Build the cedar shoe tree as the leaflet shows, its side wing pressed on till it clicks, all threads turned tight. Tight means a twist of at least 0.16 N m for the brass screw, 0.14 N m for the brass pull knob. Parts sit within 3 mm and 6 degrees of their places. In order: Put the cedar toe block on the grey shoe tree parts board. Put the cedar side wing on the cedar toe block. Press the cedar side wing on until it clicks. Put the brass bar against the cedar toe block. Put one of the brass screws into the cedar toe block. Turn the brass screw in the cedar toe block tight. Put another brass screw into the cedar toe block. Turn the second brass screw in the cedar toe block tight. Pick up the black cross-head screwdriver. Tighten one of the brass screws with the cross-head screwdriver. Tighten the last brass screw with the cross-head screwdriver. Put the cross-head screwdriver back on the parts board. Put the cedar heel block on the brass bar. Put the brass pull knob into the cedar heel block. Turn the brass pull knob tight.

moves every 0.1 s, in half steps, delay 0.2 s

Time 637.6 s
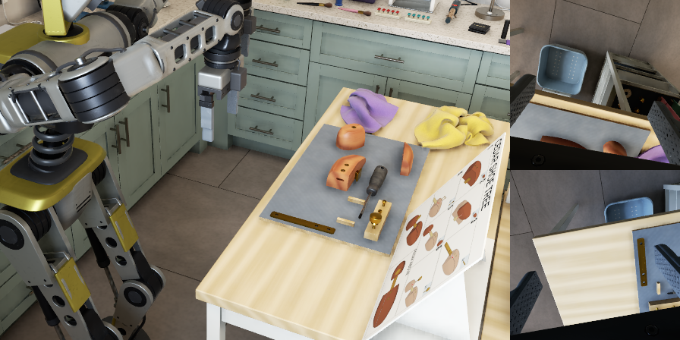C533 R490651524500600500535500594110e444606468 L495659616500600500535500594110e458610678

hold
B500500503
B500500512
B500500525
L499500503 B500500538
R501500502 B500500548
B500500557
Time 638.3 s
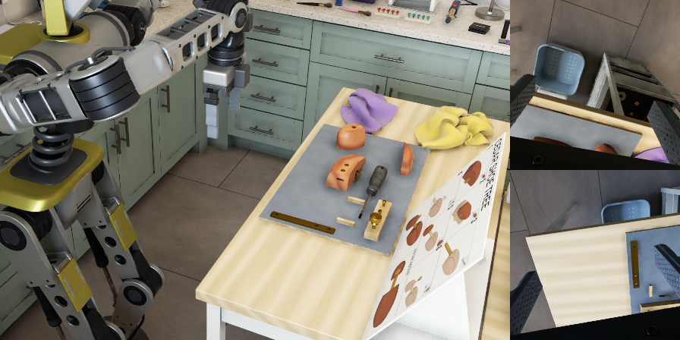C533 R492651528500600500530500595110e448606470 L492659621500600500530500595110e454610680

R499500503 B500500565
L498500501 B500500571
B500500575
B500500576
L500500500 B500500576
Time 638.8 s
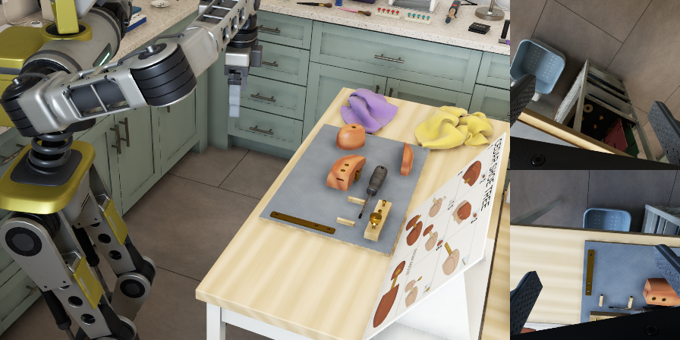C533 R498651555500600500504500600110e473606488 L474659644500600500504500600110e420611691

B500500573
B500500569
B500500562
B500500553
R502500499 B500500543
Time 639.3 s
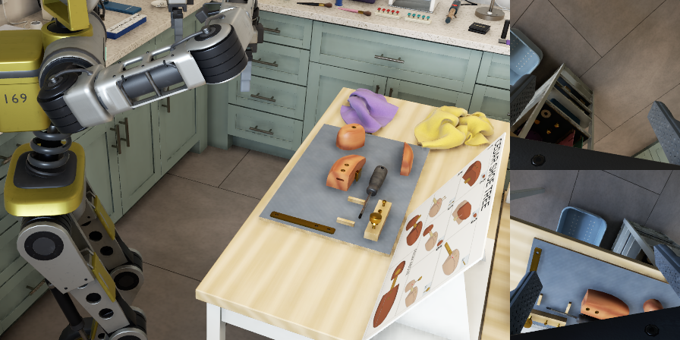C533 R498651580500600500479500598110e488606507 L452659661500600500479500598110e391611693

L502500499 B500500533
B500500521
R501500497 L502500499
B502500494
B507500482
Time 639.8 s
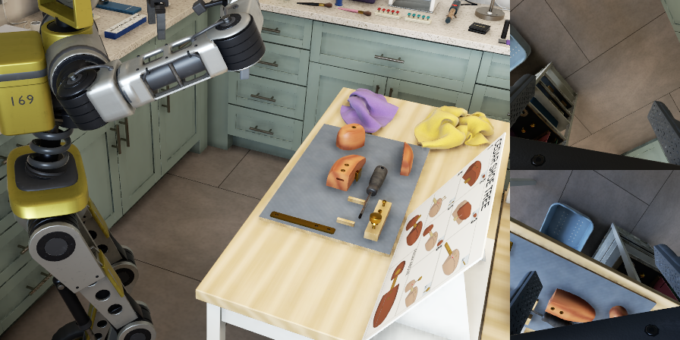C533 R496651593500600500467500594110e496606521 L440659667500600500467500594110e372611690

B512500470
L504500500 B516499459
R502502499 B519499448
R501500497 B522499440
R501500497 L502500499 B525499433
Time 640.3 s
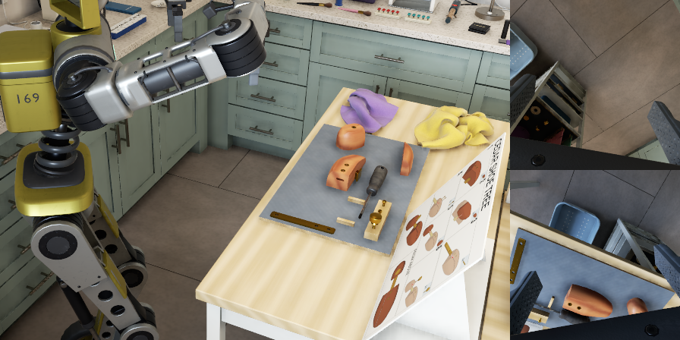C533 R503651584500600500477500597110e497606514 L456659663500600500477500597110e387610693

B527498428
B529498425
B529498424
B528498425
B526498428
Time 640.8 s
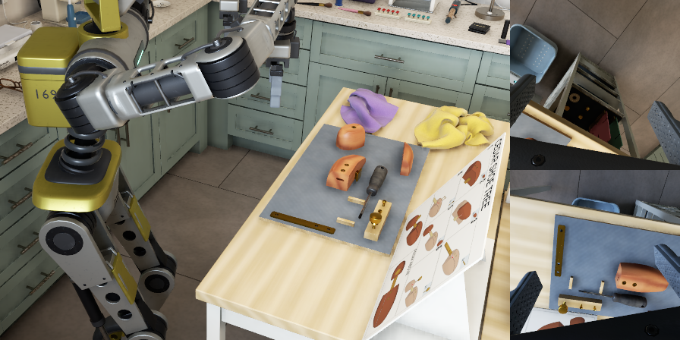C533 R518651558500600500504500600110e494606493 L494659647500600500504500600110e434610695

L499500498 B525498434
B522499441
B519499450
B515499460
L498500501 B511500471
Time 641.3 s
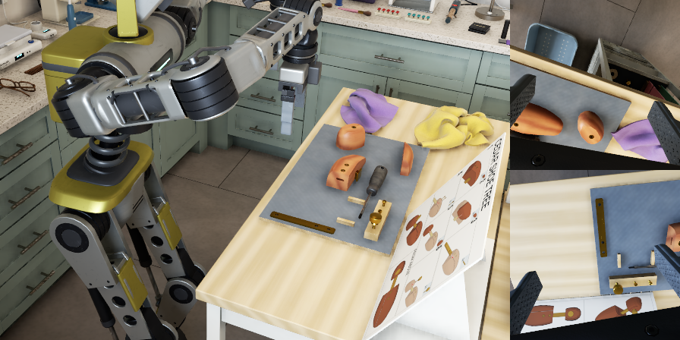C533 R526651529500600500530500595110e483606471 L526659621500600500530500595110e486609681

L499500503 B506500483
R500500504 L499500505
hold
hold
hold
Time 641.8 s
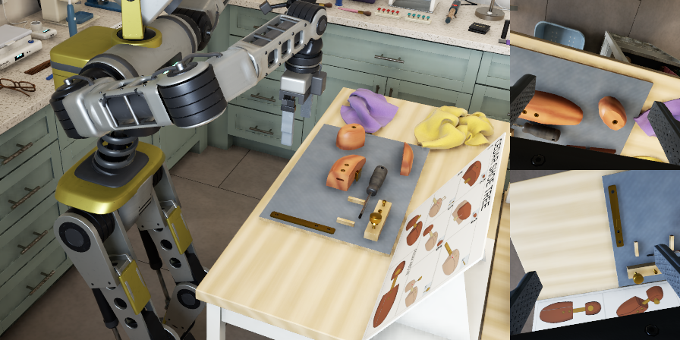C533 R526651523500600500536500593110e481606468 L532659615500600500536500593110e495610677

hold
hold
R495518491
R491540480
R486568464
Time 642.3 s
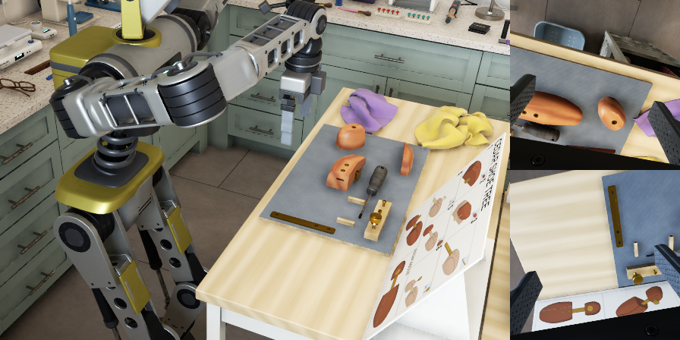C533 R526652522500600500536500593110e481607467 L532659615500600500536500593110e495610677

R482588453
R479596448
R479592452
R483570463e479532471
R490546475e486518483
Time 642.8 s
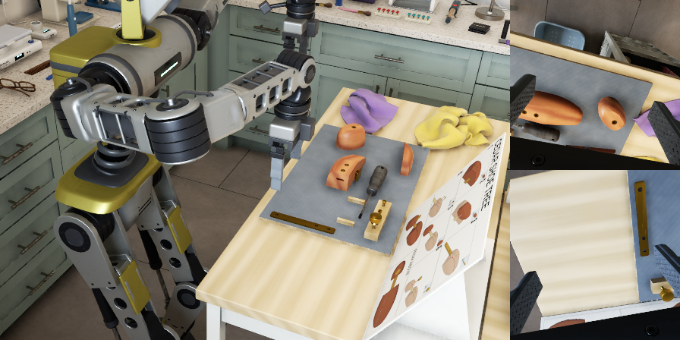C533 R521675510500600500536500593110e475619455 L532659615500600500536500593110e495610677

R496522489e493508492
Re496498498
hold
hold
R500500500
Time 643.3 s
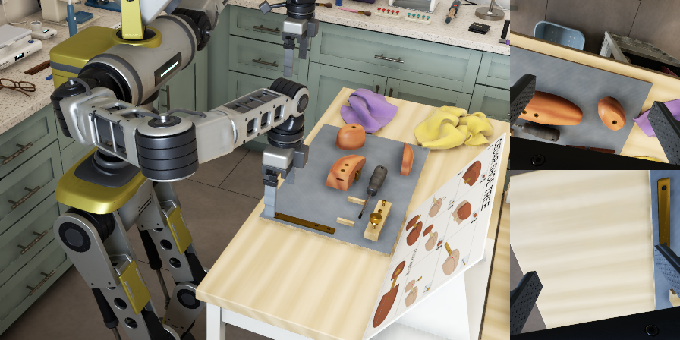C533 R520681507500600500536500593110e473621453 L532659615500600500536500593110e495611677

hold
L501502502498496501500
L504504502496492500500
L505506504494488501500e496510505
L507508505492484502500
L509510504492480502500e494518510
L509514504490476503500e494524510
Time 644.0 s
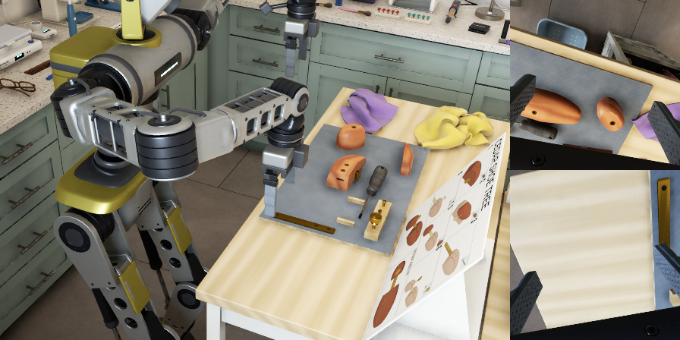C533 R520681507500600500536500593110e473621453 L533660616499600497529503596110e494614679

L511516503489472504500e494528510
L512518500485472506500e496532509
L512520497486470508500
L512524493484468509500
L514528488484468512500e507552508
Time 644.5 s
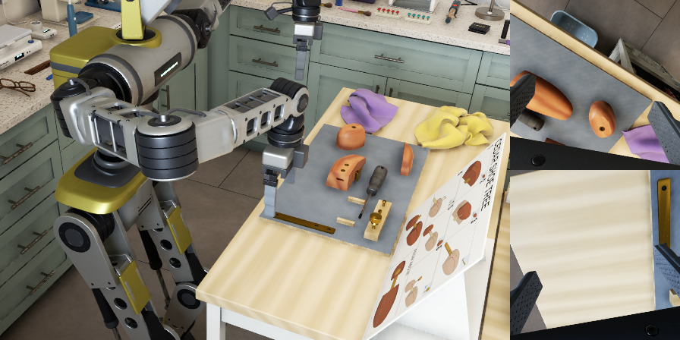C533 R520681507500600500536500593110e473621453 L536664617497599485505515599110e493621681

L515528482485468513500e514554504
L515530478486470515500e517544497
L514532469486470515500
Re498500501 L515534461488472516500e526546489
L514532457489474518500e533542485
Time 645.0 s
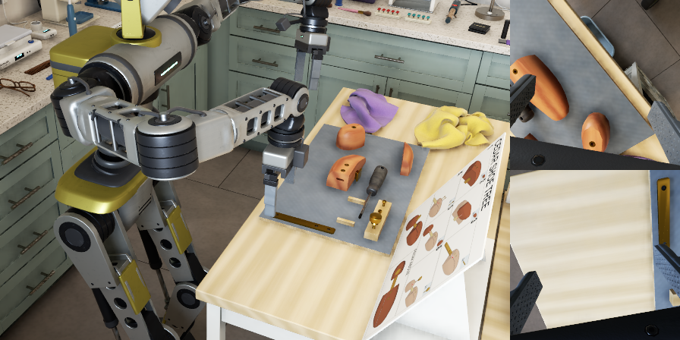C533 R520681507500600500536500593110e473621453 L539672612491595469473528592110e497634681

L514532448492474518500e539536480
L512532445495476519500e544530472
L511528443498480517500e546522468
L508528442501482518500e547518466
L506526443505482516500e546510464
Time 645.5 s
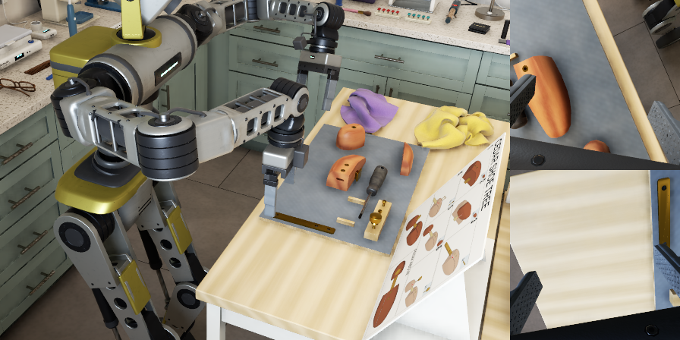C533 R520681507500600500536500593110e473621453 L543680599484590459447527580110e508644675

L506524446510484513500e547502461
L507520448512484509500e548488459
L508518454515484505500e545480458
L509518460516484504500e540478461
L511518468518484503500e537472460
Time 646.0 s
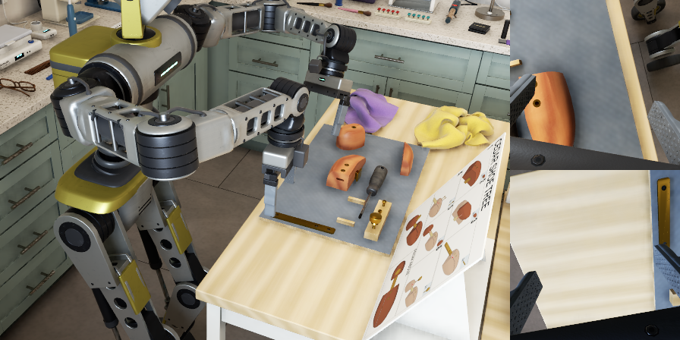C533 R520681507500600500536500593110e473621453 L545687584479591464432513572110e521643664

L514514476521486500500e534468459
Re500500500 L517512481520486495500e529464462
L518510487519484493500e522462466
L520508495521484492500e519460468
L523504500520484491500e515462470
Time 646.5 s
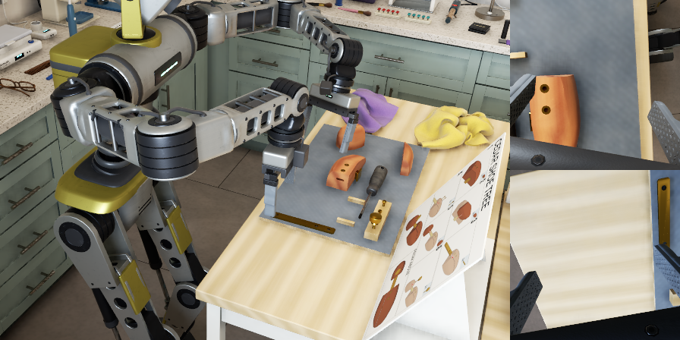C533 R520681507500600500536500593110e473621453 L549691576484596478422501563110e529634653

L524502505517484490500e509460476
L523500508515486489500e508462474
L521498509513488490500e505470481
L521498509511490491500e503472482
L518498508509490492500e503478485
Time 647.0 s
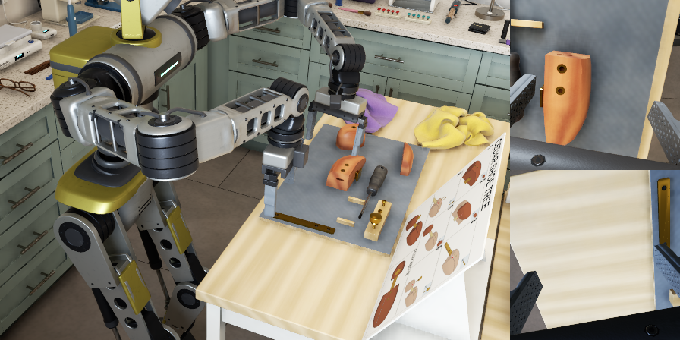C533 R520681507500600500536500593110e473621453 L555692577494600493414498551110e532624647

L513496506508492493500e501482490
L508498507505496497500e500488493
L505498504503498498500
hold
hold
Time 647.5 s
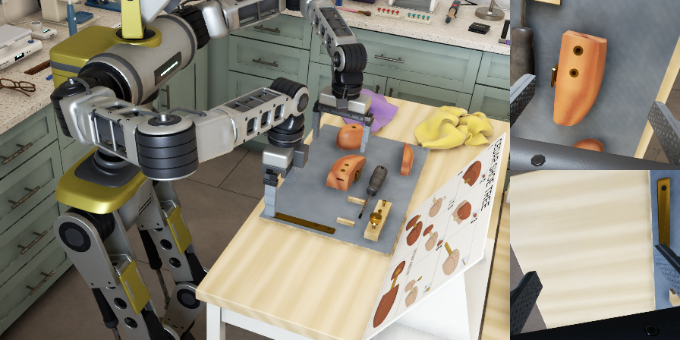C533 R520681507500600500536500593110e473621453 L559691579500600500410500544110e532620644

L500504500500500500480
L500516500
L500530500
L500534500
L500530500498500501500
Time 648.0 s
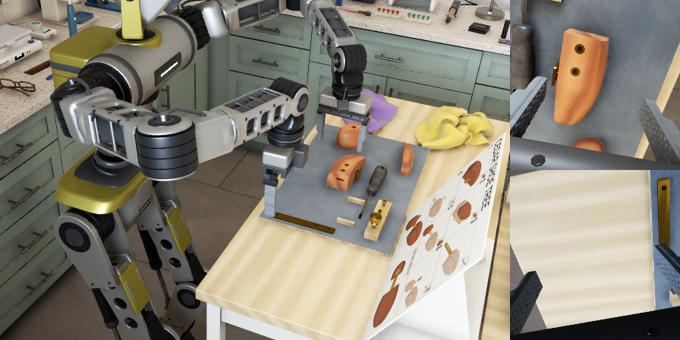C533 R520681507500600500536500593110e473621453 L559694579500600501410500544090e533621644

L500520500
hold
hold
hold
L514508504
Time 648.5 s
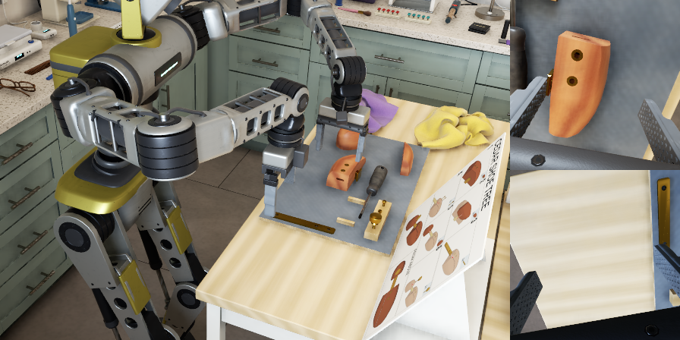C533 R520681507500600500536500593110e473621453 L559699579500600500410500544090e533623643

L528518509
L532536511
L527548510
L515548505
L504540502
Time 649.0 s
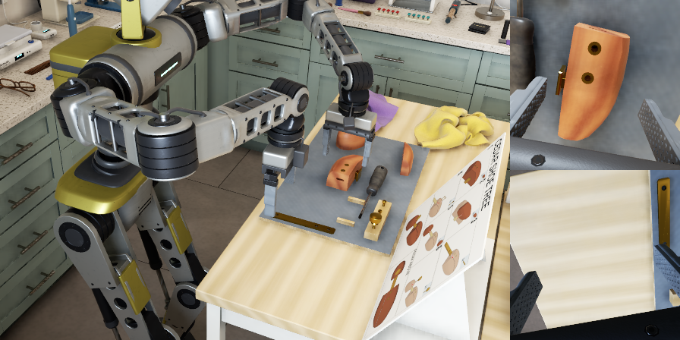C533 R520681507500600500536500593110e473621453 L565706581499600500410500544090e535627642

L501532502
L500524500
L500514500
Le501494497
hold
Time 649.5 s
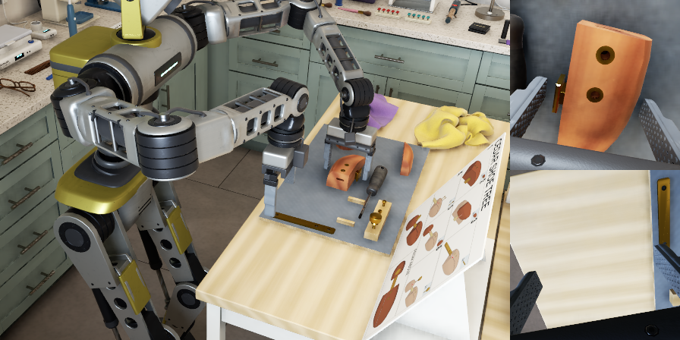C533 R520681507500600500536500593110e473621453 L565714581500600500410500544090e536631641

L500498500499500498473
hold
L500500500
hold
hold
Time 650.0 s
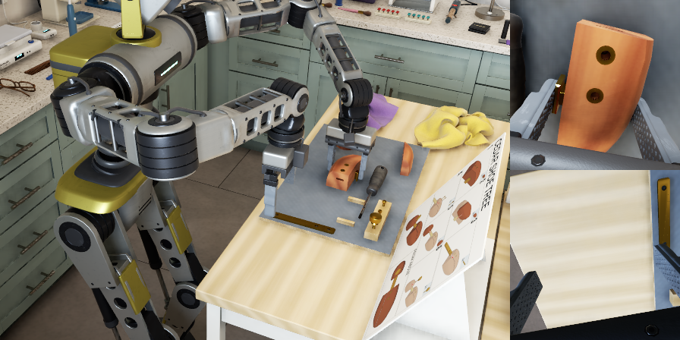C533 R520681507500600500536500593110e473621453 L565714582500600500410500544070e536629641

L500500500500500500492
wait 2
L500482500
L499462498
L498436497
L494422494500496500500
L492440491500476500500
L489470488501454502500
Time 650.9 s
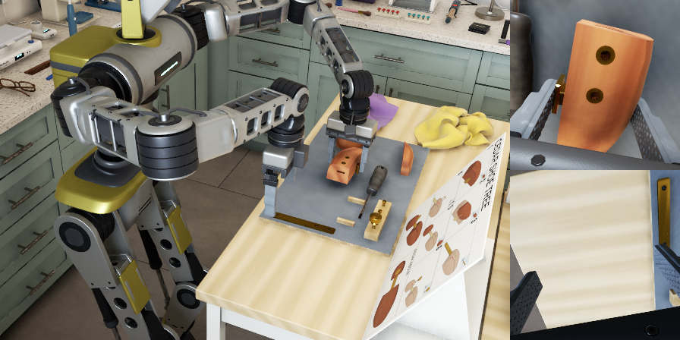C533 R520681507500600500536500593110e473621453 L565704581501600500410501544070e534625643

L490488490501442502500
L493492492500436500500e500488493
L494496494500434500500e500490496
L492496493500434500500e500490496
L492498493500434500500e500492496
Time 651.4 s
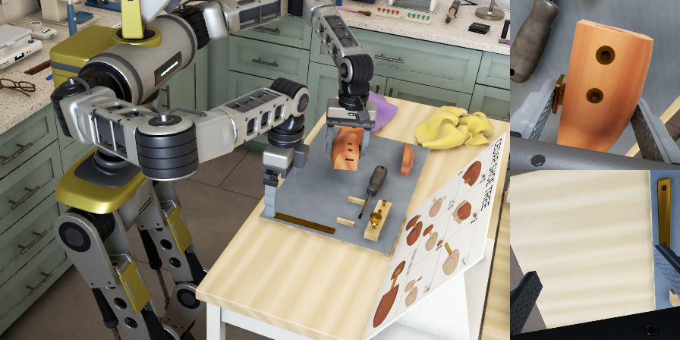C533 R520681507500600500536500593110e473621453 L563698579500600500400500503070e534622642

L493498492500434500500e500492496
L492498491498434501500e500492496
L491496492500432500500
L491498492500432500500
L491500492500434500500
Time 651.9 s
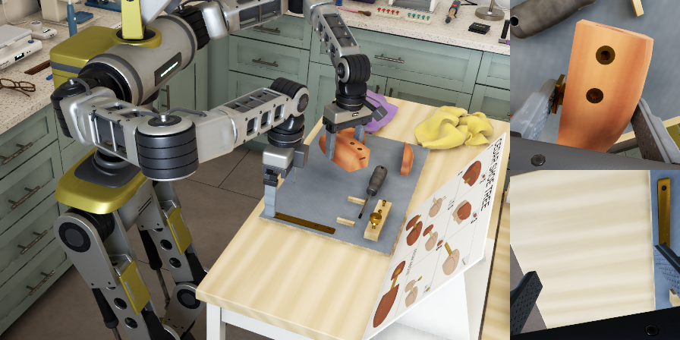C533 R520681507500600500536500593110e473621453 L560697577500600500421499439070e534619640

L490500490500434500500
L490498490500432500500
L490498490500432500500
L491500492500434500500e501490490
L491500492500434500500e500486488
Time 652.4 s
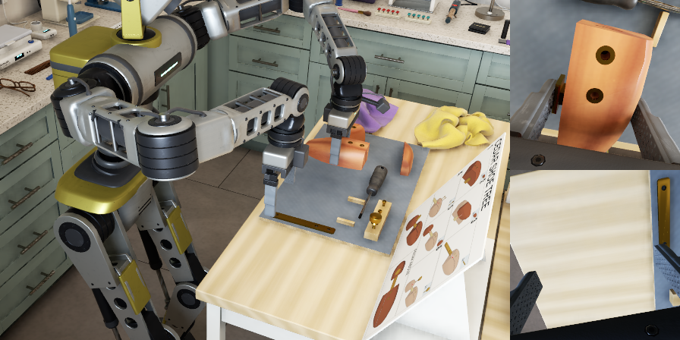C533 R520681507500600500536500593110e473621453 L558697575500600500467500406070e534619639

L490498490500434500500
L490500490500434500500
L491500492500432500500
L491500492500432500500
L492500491500432500500
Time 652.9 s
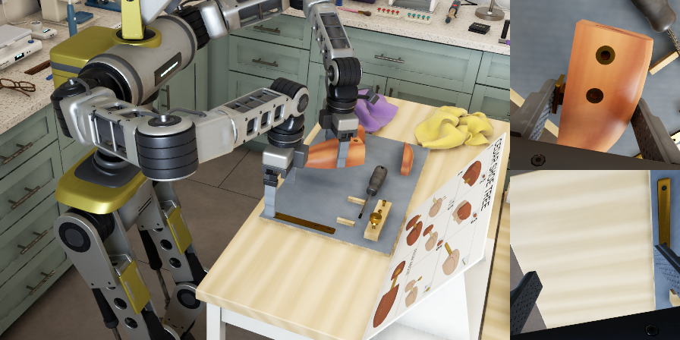C533 R520681507500600500536500593110e473621453 L555697572500600500535500406070e535616636

L493502492500434500500
L492504493500434500500e500488488
L492504493500434500500e499486487
L494504494500434500500
L495504496500440500500
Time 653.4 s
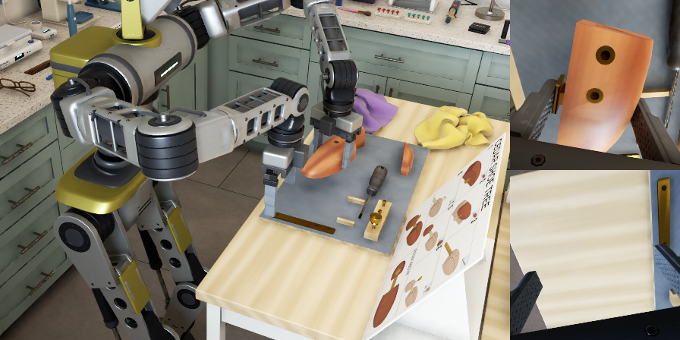C533 R520681507500600500536500593110e473621453 L553698570500600500584500446070e535613633

L495504496500450500500
L493508492500466500500
L491516492500482500500
L493524495
L495528496
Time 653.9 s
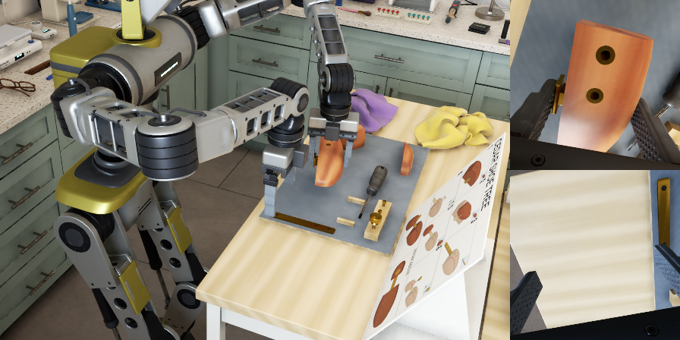C533 R520681507500600500536500593110e473621453 L551700568500600500599500488070e535613630

L499530498
L500530500
L500528500
L500528500500500500500
L500528500e507528500
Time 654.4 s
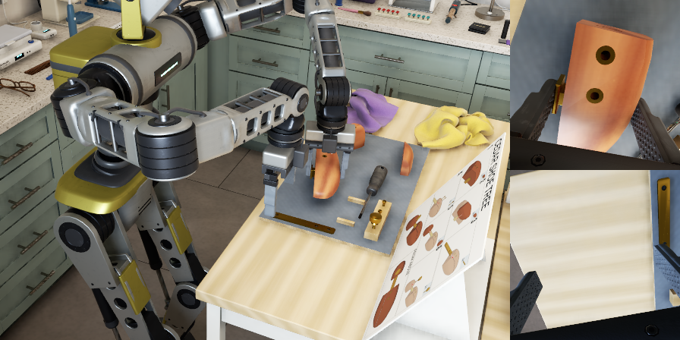C533 R520681507500600500536500593110e473621453 L550707567500600500599500489070e537616628

L500526500e506530503
L500514500
hold
hold
L500500500
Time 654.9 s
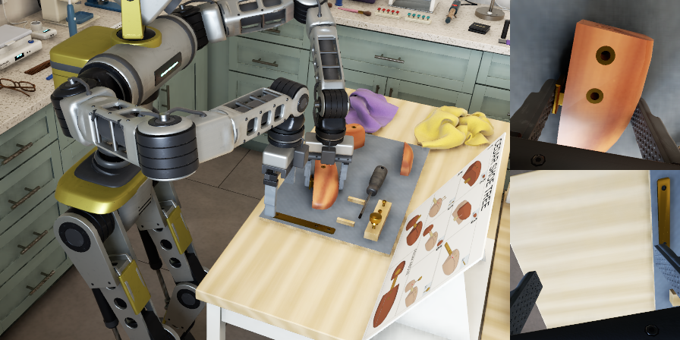C533 R520681507500600500536500593110e473621453 L550714567500600500599500489070e538622628

L500500500500500500520
hold
hold
hold
L500490500
L500474500
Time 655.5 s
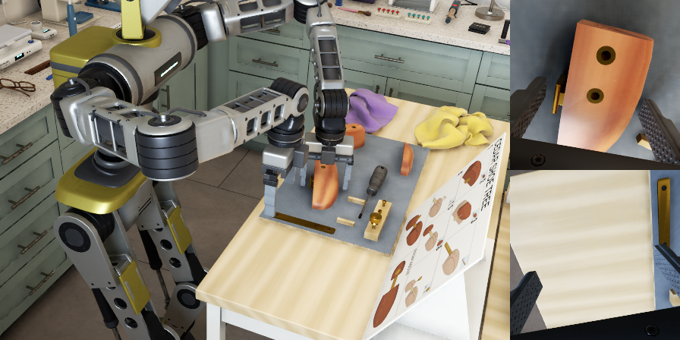C533 R520681507500600500536500593110e473621453 L550714567500600500599500489090e538622628

L504450502
L512426509
L540430525500502500500
L579460549500506500500
L605486566501510502470
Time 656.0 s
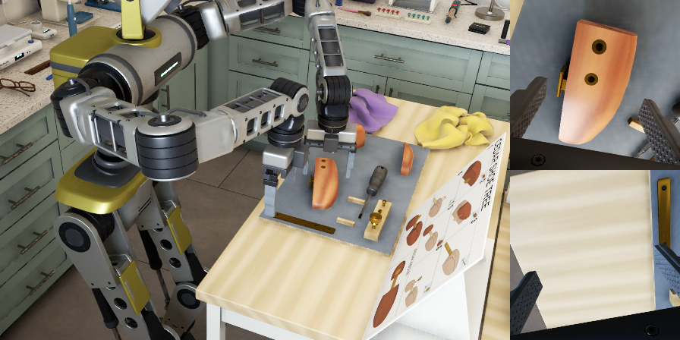C533 R520681507500600500536500593110e473621453 L552704568500600500599500489090e536617631

L614498573501510502500
L613498571500510500500
L613498571499510498500
L608500567501508497500
L597500560501508497500
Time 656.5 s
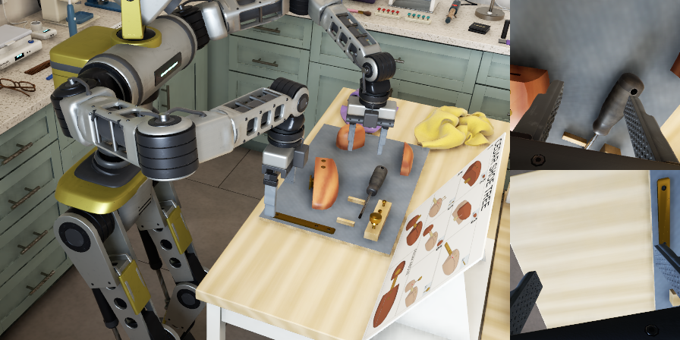C533 R520681507500600500536500593110e473621453 L581698586499600500598501480060e536622638

L575500546501506497500
L553500532502504499500
L531500517502504499500
L513500506
L503500501
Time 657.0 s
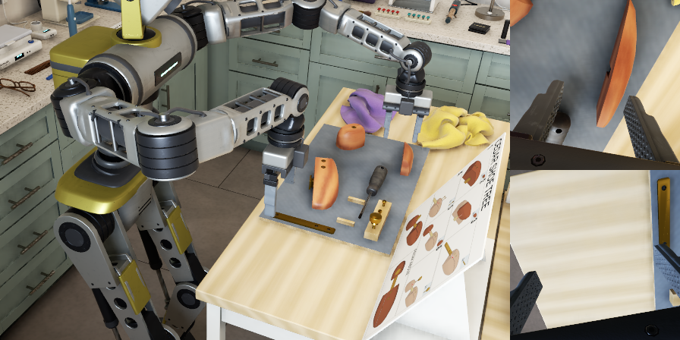C533 R520681507500600500536500593110e473621453 L602698600500600500597500475060e539628631

hold
hold
L506508490500500500485
L510516481
L512528470
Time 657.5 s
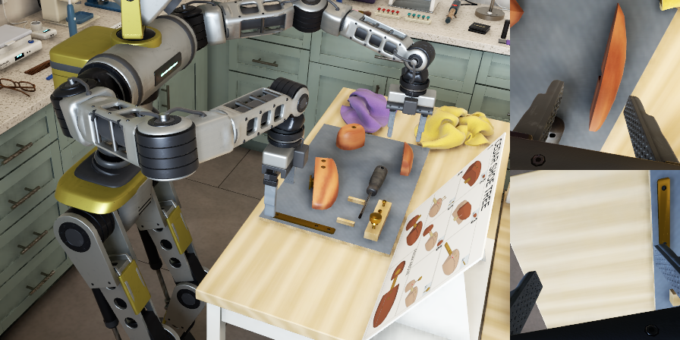C533 R520681507500600500536500593110e473621453 L603698600500600500597500474055e539629629

L514536469
L510538481
L503534494
L500526500
L500518500
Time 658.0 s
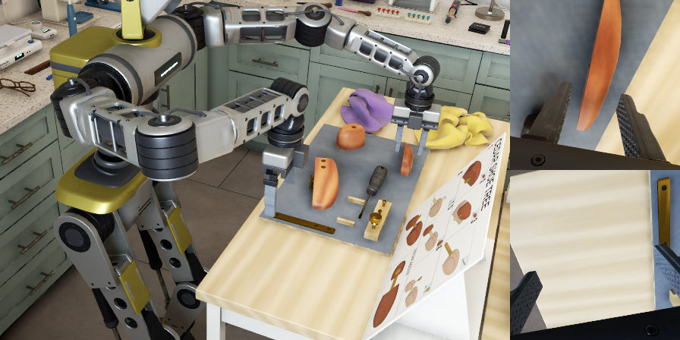C533 R520681507500600500536500593110e473621453 L606706593500600500597500474045e541635621

L500510500
L500504500
L500500500500498500500
L500500500
hold
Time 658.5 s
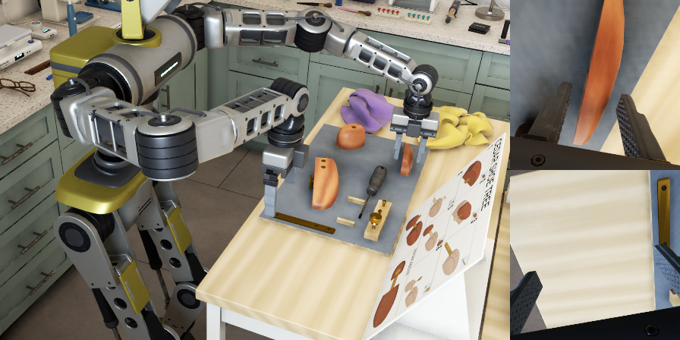C533 R520681507500600500536500593110e473621453 L605710593500600500597500474045e541637620

L500500500500500500477
hold
L501500502
hold
hold
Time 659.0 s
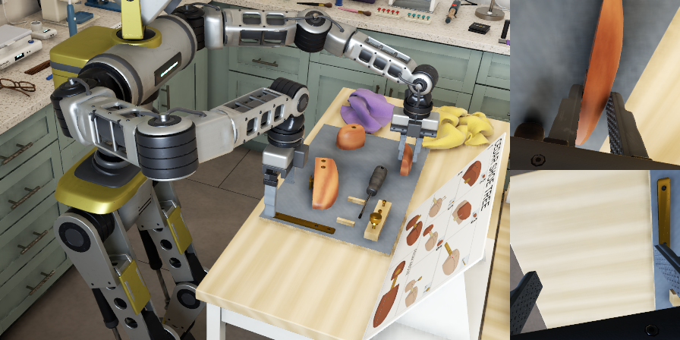C533 R520681507500600500536500593110e473621453 L605709593500600500597500475024e541637620

L500500500500502500496
hold
L500500500500500500500
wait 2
L500484500
L498464501
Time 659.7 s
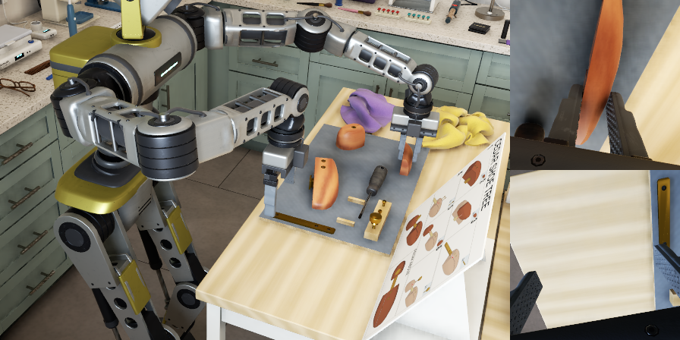C533 R520681507500600500536500593110e473621453 L605709594500600500597500474024e541637620

L497438499
L492424498500504500500
L480436493500520500500e493454525
L467460491500540500500e490460534
L461482488500554500500
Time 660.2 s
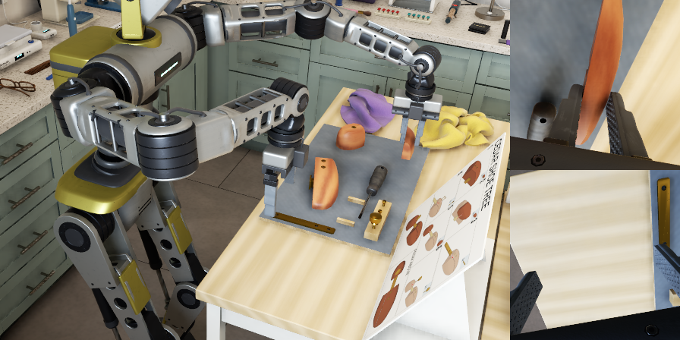C533 R520681507500600500536500593110e473621453 L603694593501600500595499468024e540627625

L458492487500560500500
L454498488501560502500
L453500486501560502500
L452502484498562501500
L453500486498562501500
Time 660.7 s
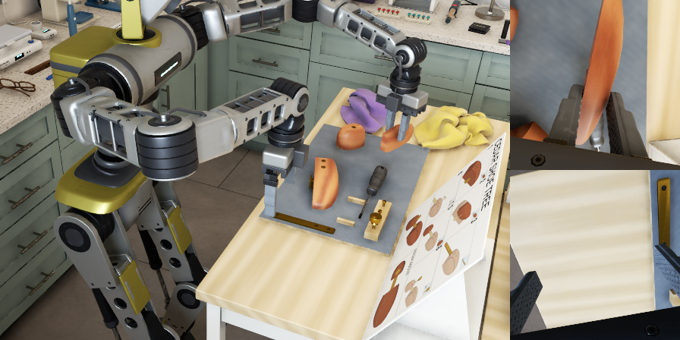C533 R520681507500600500536500593110e473621453 L591692590500600500564500423024e537622634

L451500487500560500500
L451500487500560500500
L453500486500562500500e491490517
L453500486500562500500
L450500485501560502500
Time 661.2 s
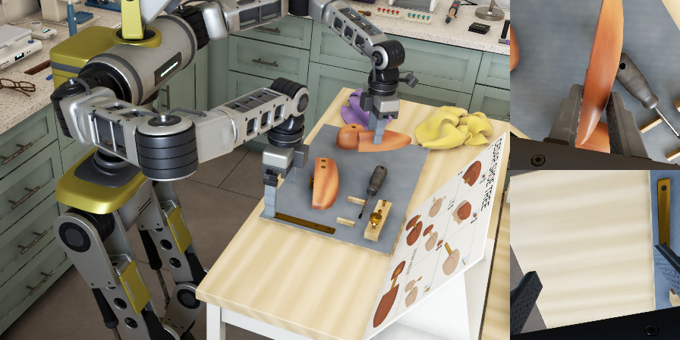C533 R520681507500600500536500593110e473621453 L578692586501600499511499401024e534621641

L451500487499560503500
L451500487498562501500
L450500485500562500500
L453500486500560500500
L453500486500560500500
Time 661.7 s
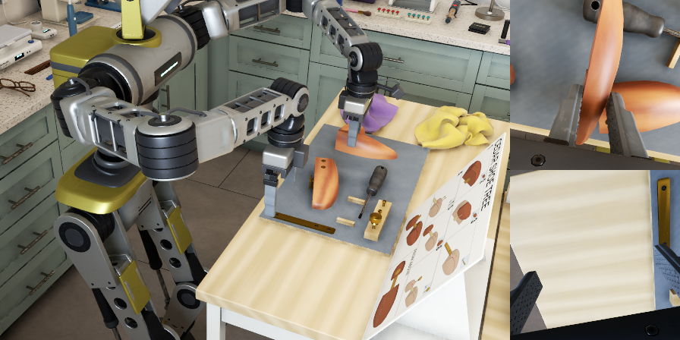C533 R520681507500600500536500593110e473621453 L564692582500600499454499411024e532621645

L451500487500562500500e498496501
L451500487500562500500e498494501
L452500484501560502500e501496497
L452502484501560502500e502502499
L453502486500562500500e501500497
